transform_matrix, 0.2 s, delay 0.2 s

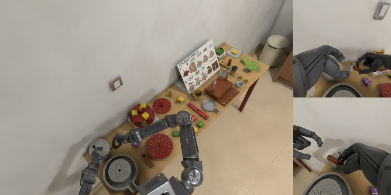R 552 -22 1014, 0 74 -68, 100 0 -1, 11, tips 12 25 104, 20 48 106, 5 49 105, -8 36 47, -18 35 42. L 545 52 1061, 9 -73 -68, -100 -6 -6, 39, tips 13 -14 104, 20 -65 105, 5 -66 105, -8 -34 55, -18 -33 50. Base. Camera -59 49 2257, 49 -31 -81, -65 -75 -11
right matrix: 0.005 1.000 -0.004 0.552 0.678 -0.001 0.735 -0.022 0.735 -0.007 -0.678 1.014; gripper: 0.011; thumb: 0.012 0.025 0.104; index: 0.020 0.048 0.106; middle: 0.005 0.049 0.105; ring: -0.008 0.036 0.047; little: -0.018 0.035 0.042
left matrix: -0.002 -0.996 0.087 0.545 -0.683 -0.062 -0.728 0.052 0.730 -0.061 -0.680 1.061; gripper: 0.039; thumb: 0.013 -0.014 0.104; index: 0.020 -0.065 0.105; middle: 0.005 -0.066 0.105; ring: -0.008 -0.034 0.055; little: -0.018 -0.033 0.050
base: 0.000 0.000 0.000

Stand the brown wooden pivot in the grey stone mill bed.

right matrix: 0.008 1.000 0.006 0.553 0.666 -0.010 0.746 -0.016 0.746 -0.002 -0.666 1.011; gripper: 0.000; thumb: 0.013 0.039 0.100; index: 0.018 0.041 0.103; middle: 0.005 0.044 0.103; little: -0.018 0.034 0.043
left matrix: -0.002 -0.996 0.085 0.544 -0.681 -0.061 -0.730 0.044 0.733 -0.060 -0.678 1.061; gripper: 0.042; thumb: 0.013 -0.012 0.104; index: 0.020 -0.067 0.105; middle: 0.005 -0.067 0.105; ring: -0.008 -0.034 0.056
